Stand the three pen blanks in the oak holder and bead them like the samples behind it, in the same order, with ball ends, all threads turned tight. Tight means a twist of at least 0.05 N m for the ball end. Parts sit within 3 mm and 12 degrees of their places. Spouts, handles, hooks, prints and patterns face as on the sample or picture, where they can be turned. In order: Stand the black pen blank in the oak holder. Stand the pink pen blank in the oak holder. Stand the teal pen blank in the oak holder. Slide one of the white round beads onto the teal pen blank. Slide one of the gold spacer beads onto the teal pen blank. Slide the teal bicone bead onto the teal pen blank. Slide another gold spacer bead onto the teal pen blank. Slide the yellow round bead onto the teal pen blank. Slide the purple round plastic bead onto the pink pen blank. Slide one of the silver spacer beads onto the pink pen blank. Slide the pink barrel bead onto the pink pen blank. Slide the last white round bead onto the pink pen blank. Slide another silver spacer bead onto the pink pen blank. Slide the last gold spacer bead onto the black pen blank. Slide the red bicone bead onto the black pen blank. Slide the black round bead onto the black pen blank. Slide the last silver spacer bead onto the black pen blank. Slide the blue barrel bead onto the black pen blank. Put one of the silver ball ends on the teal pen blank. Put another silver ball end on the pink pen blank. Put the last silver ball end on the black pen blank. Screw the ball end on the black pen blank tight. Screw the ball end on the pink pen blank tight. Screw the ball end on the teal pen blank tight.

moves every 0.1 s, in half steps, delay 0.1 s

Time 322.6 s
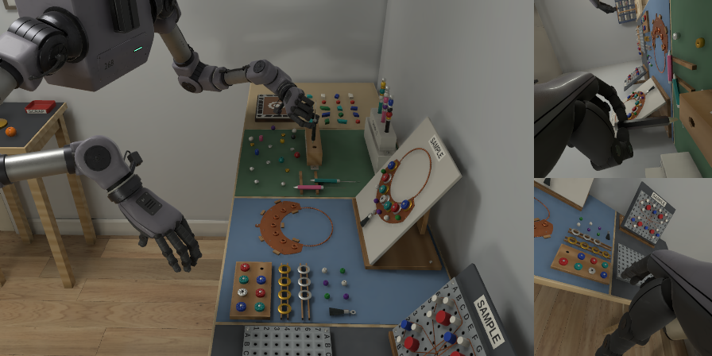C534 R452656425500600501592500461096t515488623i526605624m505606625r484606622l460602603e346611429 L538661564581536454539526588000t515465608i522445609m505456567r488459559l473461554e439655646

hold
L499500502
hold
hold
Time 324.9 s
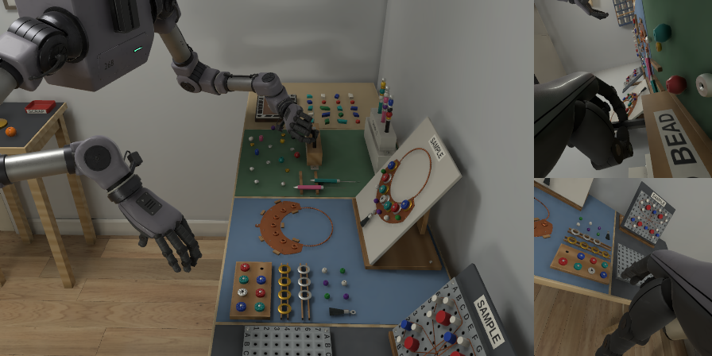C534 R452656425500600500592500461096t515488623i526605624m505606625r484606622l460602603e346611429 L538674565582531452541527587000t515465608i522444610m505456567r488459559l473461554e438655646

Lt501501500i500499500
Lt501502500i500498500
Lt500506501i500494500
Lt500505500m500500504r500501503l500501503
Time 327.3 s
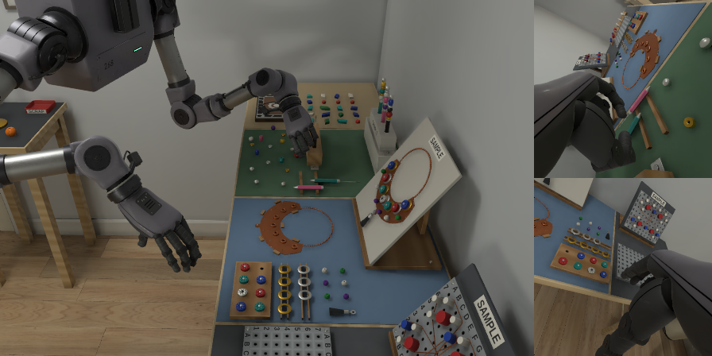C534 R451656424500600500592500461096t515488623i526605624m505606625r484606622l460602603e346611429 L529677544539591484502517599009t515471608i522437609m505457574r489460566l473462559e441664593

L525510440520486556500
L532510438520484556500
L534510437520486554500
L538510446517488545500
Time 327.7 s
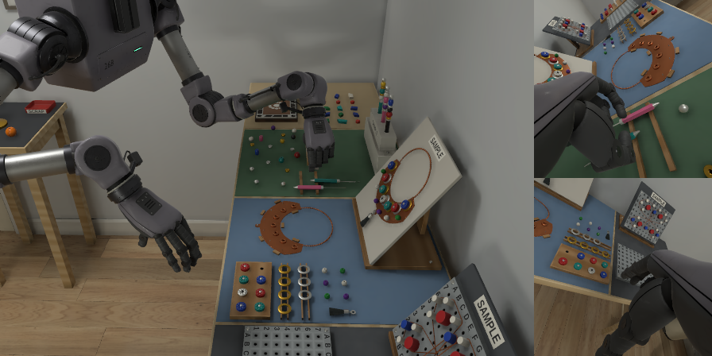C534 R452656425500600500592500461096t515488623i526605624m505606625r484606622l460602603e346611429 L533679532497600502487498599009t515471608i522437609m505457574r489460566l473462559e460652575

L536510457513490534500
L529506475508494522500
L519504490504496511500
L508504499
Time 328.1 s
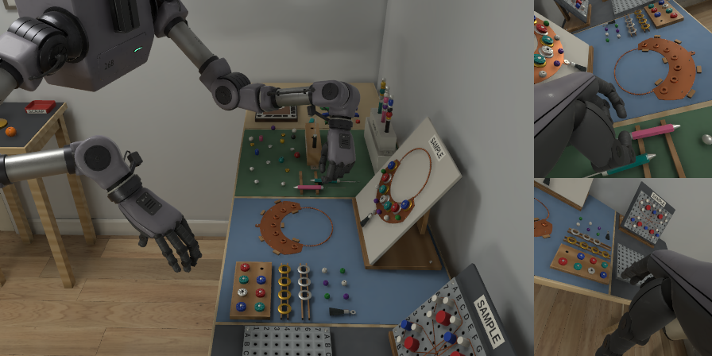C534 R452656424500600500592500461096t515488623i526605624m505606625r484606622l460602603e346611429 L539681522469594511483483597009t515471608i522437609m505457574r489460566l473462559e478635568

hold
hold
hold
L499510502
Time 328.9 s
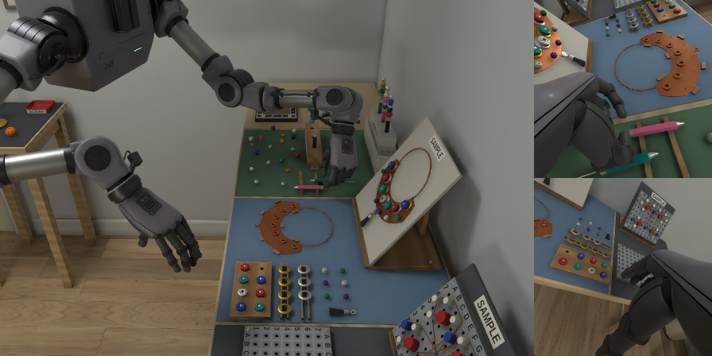C534 R452656425500600500592500461096t515488623i526605624m505606625r484606622l460602603e346611429 L540684523468594511482483597009t515471608i522437609m505457574r489460566l473462559e479634569

L492526504
L493518502
L496514502
hold
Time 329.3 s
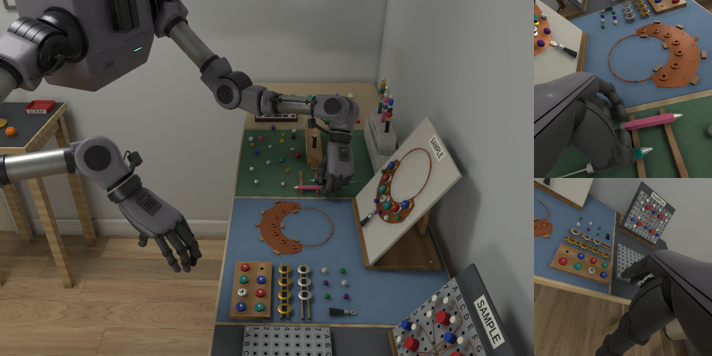C534 R452656425500600500592500461096t515488623i526605624m505606625r484606622l460602603e346611429 L538691524468594511482483597009t515471608i522437609m505457574r489460566l473462559e477636570

L499504502
hold
hold
Lt500497500i500503500
Lt500495500i500505500
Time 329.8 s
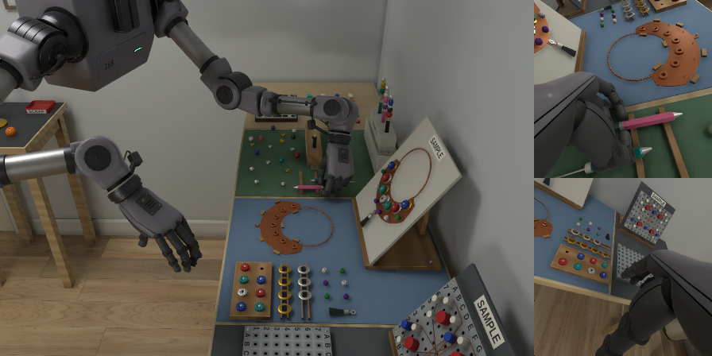C534 R452656424500600500592500461096t515488623i526605624m505606625r484606622l460602603e346611429 L538692524468594511482482597008t516471608i522437609m505457574r489460566l473462559e477636570

hold
Li499505500
Lt499498500i499505500
Lt499498500i500500501
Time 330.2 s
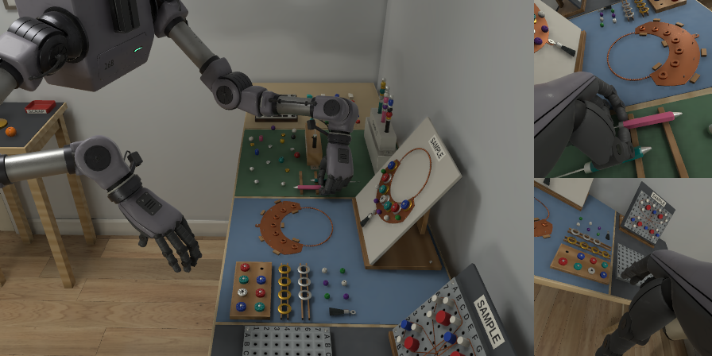C534 R452656425500600500592500461096t515488623i526605624m505606625r484606622l460602603e346611429 L538692524468594511482482597001t516466608i522443610m505457574r489460566l473462559e477636570

Lt500500499i500501499
Lt501499499i500502498m500500497r500500497l500500498
hold
Lt501497499i500504498m500500497r500500497l500500497
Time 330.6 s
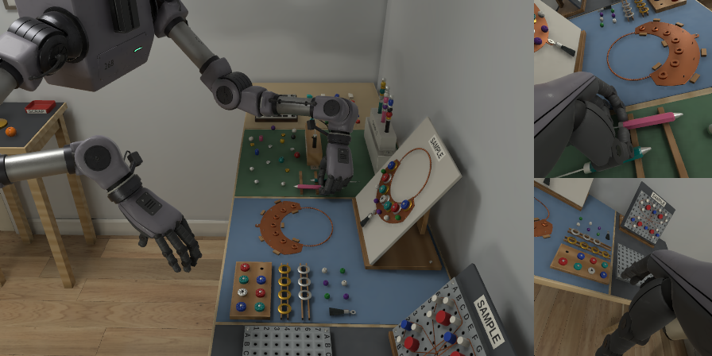C534 R452656425500600500592500461096t515488623i526605624m505606625r484606622l460602603e346611429 L538692524468594511482483597001t516466608i522444609m505457573r489460565l473462559e477636570

Lt500497499m500500497r500500497
Li500503499m500500497l500500498
Lm500500497r500499498l500500498
L500494500m500500497r500499498l500499498
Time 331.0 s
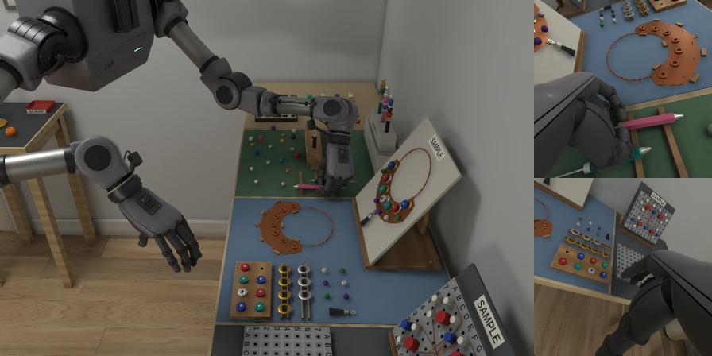C534 R452656424500600500592500461096t515488623i526605624m505606625r484606622l460602603e346611429 L538692524468594511482483597001t516466608i522445609m505457569r489460561l473462556e477636570

L499482502m500499498
L495466506497502495500l500499499
L489450517494506485500
L482438534489508473500m500500501
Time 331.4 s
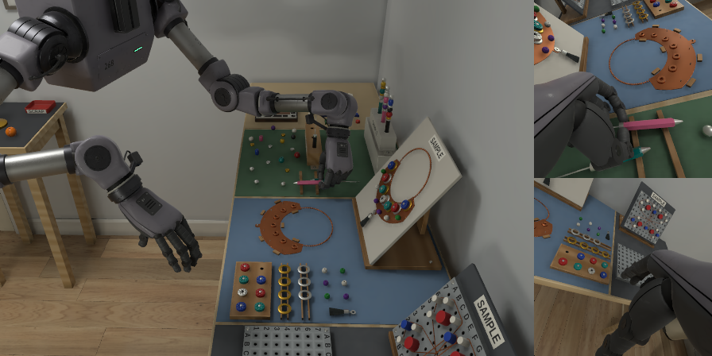C534 R452656424500600500592500461096t515488623i526605624m505606625r484606622l460602603e346611429 L538688524470595510482484597001t515466608i522445609m505456566r488459559l473461554e475638570

L479430553485510461500t501497499i500503499
L479428568482514453500
L483436570482516450500m500500499
L484442568482516450500t501496499
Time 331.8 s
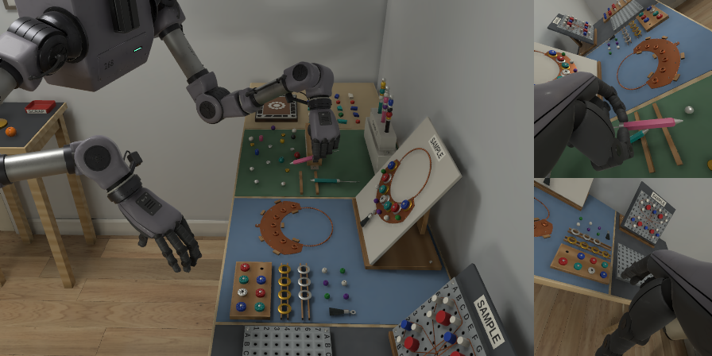C534 R452656425500600501592500461096t515488623i526605624m505606625r484606622l460602603e346611429 L534672536502600499489501599000t516466608i522445609m505456567r488459559l473461554e463651578

L488446571480516449500
L490450570480516446500
L492454572480516446500
L491458573479516448500
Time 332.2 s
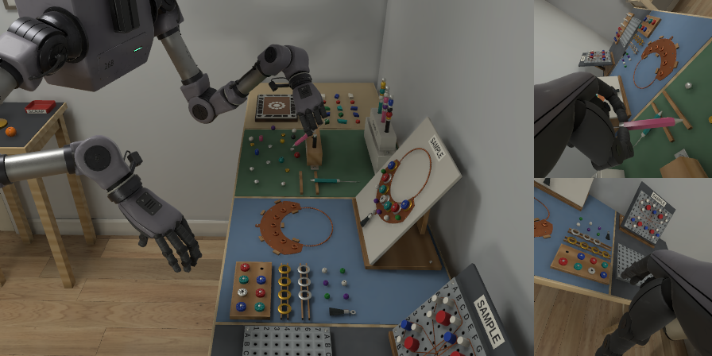C534 R452656425500600501592500461096t515488623i526605624m505606625r484606622l460602603e346611429 L533660551540590483504517598000t516465608i522445610m505456566r488459559l473461554e454661598

L492464577479516448500
L497472578479516448500
L500478578479516451500
L503490574482514456500
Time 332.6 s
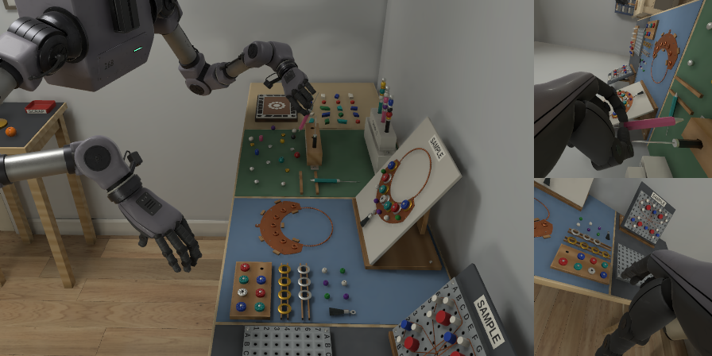C534 R452656425500600501592500461096t515488623i526605624m505606625r484606622l460602603e346611429 L533652565565569467521525594000t516465608i522445610m505456566r488459559l473461554e446656641

L508506556486508467500
L511516540488506477500
L513526534491506479500t501498499m500500501
L518540531494504479500r500500501
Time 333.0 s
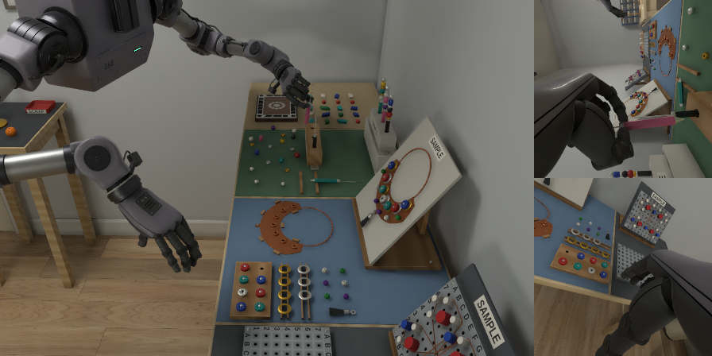C534 R452656424500600500592500461096t515488623i526605624m505606625r484606622l460602603e346611429 L534652576576546455536528589000t516465608i522445610m505456566r488459559l473461554e445631672

L518544523493504481500m500500502l500500501
L512534508493504486500
L507520501496504492500
hold
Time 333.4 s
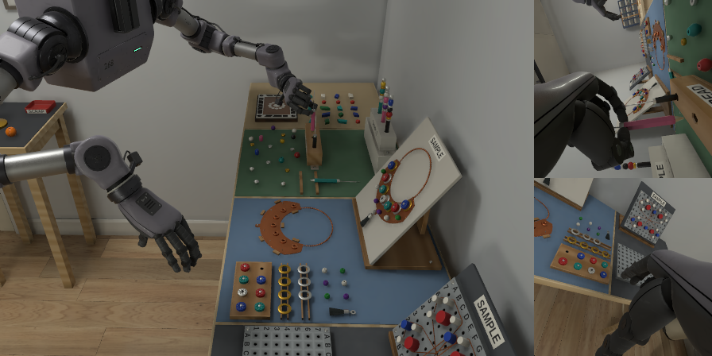C534 R452656424500600500592500461096t515488623i526605624m505606625r484606622l460602603e346611429 L538659581581533451542527587000t516466608i522445610m505456568r488459560l473461554e446630672

hold
hold
L500508500
L500518500
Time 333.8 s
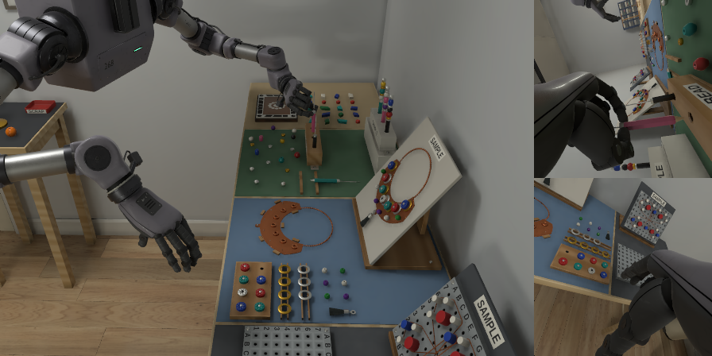C534 R452656425500600500592500461096t515488623i526605624m505606625r484606622l460602603e346611429 L538661581580531450543527586000t516466608i522445610m505456568r488459560l473461555e446631671

L500520500
L502520501499500502500
L502518501
L500520500
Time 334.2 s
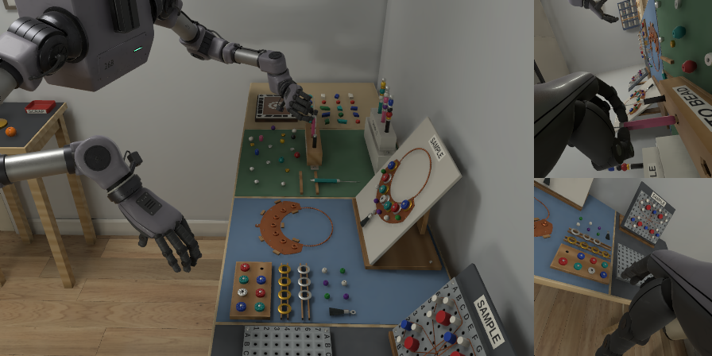C534 R452656425500600500592500461096t515488623i526605624m505606625r484606622l460602603e346611429 L538665581580532449543528586000t516466608i522445610m505456568r488459560l473461555e445635669

L500526500
L500530500
L500526500
L500518500
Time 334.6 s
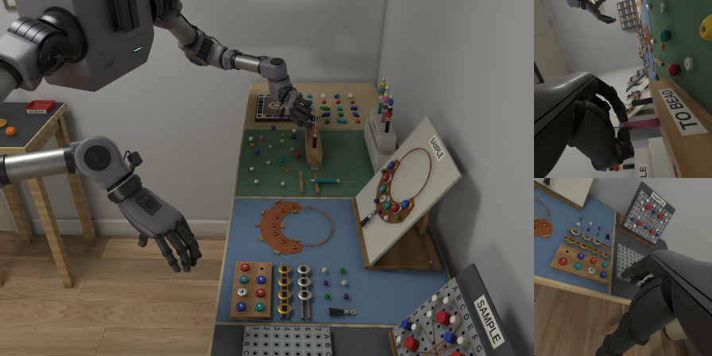C534 R452656424500600500592500461096t515488623i526605624m505606625r484606622l460602603e346611429 L538671581580532449543528586000t516466608i522445610m505456568r488459560l473461555e444639666

L500510500
hold
hold
Lt500498499i500502499
L499500502t500499500i500501500
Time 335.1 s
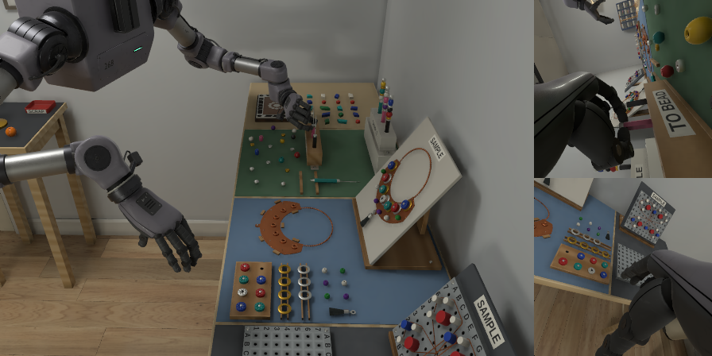C534 R452656425500600500592500461096t515488623i526605624m505606625r484606622l460602603e346611429 L538672581580532449543528586000t516466608i522445610m505456568r488459560l473461555e443641664

Lt500501500i500499500
hold
Lt500501500i500499500
Lt500501500i500499500
Lt500503500i500497500
Lt500505500i500494500m500500502r500501502l500501501
Lt500503500m500501504r500501504l500501503
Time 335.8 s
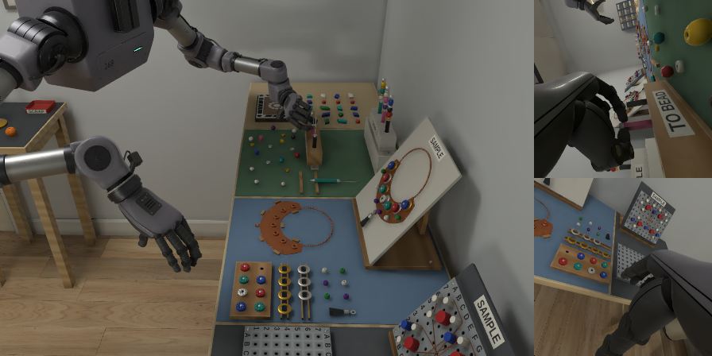C534 R452656425500600500592500461096t515488623i526605624m505606625r484606622l460602603e346611429 L538672581580532449543528586003t515468608i522443610m505456568r488459560l473461555e443640664

Lt500501500i500496500m500501505r500501505l500501504
hold
Lm500500502r500500502l500500502
Lr500500501
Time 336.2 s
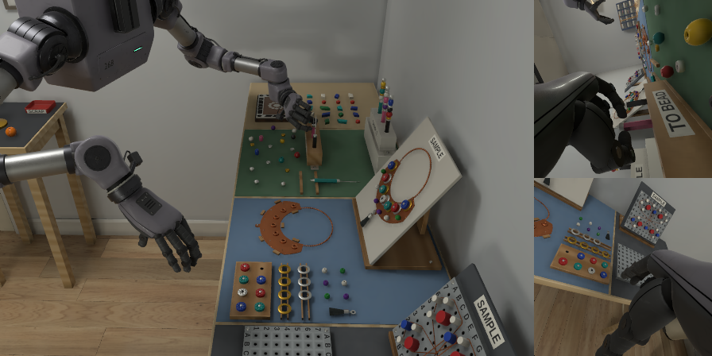C534 R452656425500600500592500461096t515488623i526605624m505606625r484606622l460602603e346611429 L538672581580532449543528586008t515470608i522437610m505457573r489460565l473462559e443640664

hold
Lm500500501
hold
L497498503
L488496508
L477492512
L464488512503498505500
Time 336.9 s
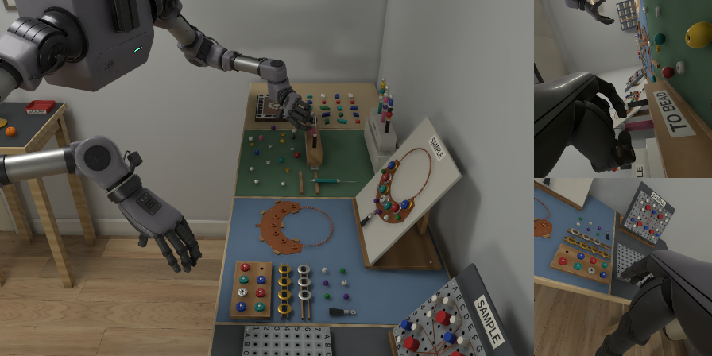C534 R452656424500600500592500461096t515488623i526605624m505606625r484606622l460602603e346611429 L537672582580532449543528586008t515470608i522437610m505457574r489460566l473462559e443639666

L456486505504496514500
L459484489504496519500
L469480474506496521500
L482478466504496519500
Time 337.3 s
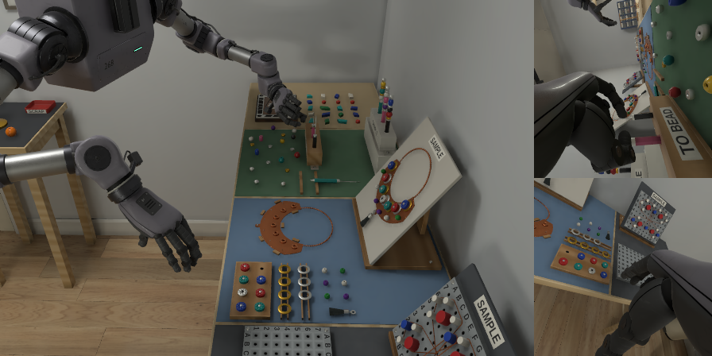C534 R452656425500600501592500461096t515488623i526605624m505606625r484606622l460602603e346611429 L529670583578540452538529588008t515470608i522437610m505457574r489460566l473462559e441630674

L491480464503494521500
L502482454505492528500
L509482440510490537500
L518482429514486548500
